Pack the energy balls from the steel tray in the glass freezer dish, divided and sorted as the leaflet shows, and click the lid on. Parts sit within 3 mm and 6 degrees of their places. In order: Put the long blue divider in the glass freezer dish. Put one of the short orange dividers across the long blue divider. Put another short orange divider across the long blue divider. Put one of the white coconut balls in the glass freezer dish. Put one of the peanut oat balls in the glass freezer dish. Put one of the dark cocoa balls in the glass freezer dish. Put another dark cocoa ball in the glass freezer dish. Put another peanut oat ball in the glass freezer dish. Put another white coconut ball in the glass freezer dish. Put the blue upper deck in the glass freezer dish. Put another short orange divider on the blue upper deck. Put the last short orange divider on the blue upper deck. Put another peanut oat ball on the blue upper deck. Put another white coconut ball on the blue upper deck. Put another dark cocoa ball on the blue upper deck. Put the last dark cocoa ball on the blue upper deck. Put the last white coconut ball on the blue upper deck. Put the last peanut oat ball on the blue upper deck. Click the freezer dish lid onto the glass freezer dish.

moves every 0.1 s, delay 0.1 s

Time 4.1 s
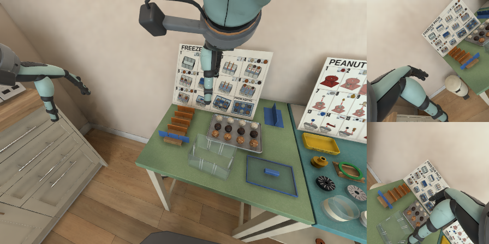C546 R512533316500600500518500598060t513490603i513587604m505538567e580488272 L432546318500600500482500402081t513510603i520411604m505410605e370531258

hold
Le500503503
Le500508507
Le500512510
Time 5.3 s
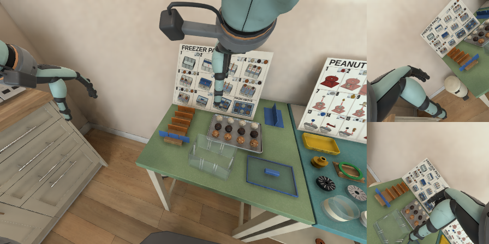C546 R517534316500600500518500598051t513495605i513580606m505537563e587490270 L436548320500600499482499402075t513505605i520420605m505416605e373536269

R548513501t500512500 L541521518501502499500t500488500i500511500m500512500e522516546
R547514501t500506500i500494500 L541523518501503499500t500487500i500511500m500512500
R546515501t500504500i500494500 L540524517501503499500t500488500i500512500m500512500
R546515501t500503500i500496500 L539525516501502499500t500489500i500508500m500512500
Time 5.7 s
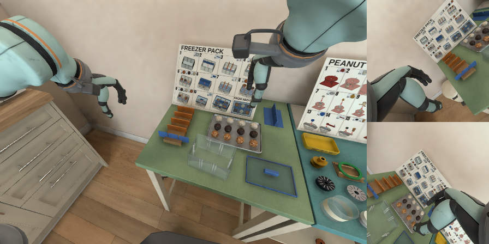C546 R538541317500600500518500598031t513509605i513570605m505537563e603496263 L454558329500600499478499402043t513490605i520435606m505432605e381539287

R547516500t500503500 L538527515501502500500t500490500i500506500m500505500
R546518500t500504500i500496500 L536530515501502500500t500497500i500504500m500505500e532534527
R545520501t500499500i500499500 L535532514501502499500t500496500m500503500e532537522
R543522501t500501500i500501500 L532534514501502499500t500496499i500503499m500503499e530537516
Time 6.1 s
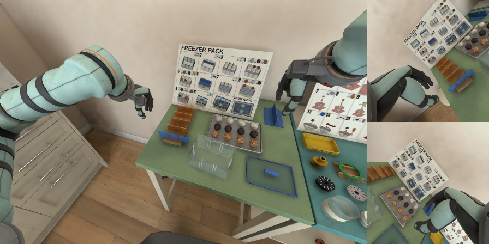C546 R556548318500600500518500598027t513512605i513566605m505537563e617505252 L468569335499600499475499403024t513479605i520444606m505442605e395551301

R542524501i500501500 L528537513501502499500t500499500i500501500m500501500
R540525501 L524540511501502499500t500497499i500501499m500502499
R537529500 L518541507500502500500t501492498i500504499m500504499
R533532500 L512539504500502500500t500499500i500499500m500501500
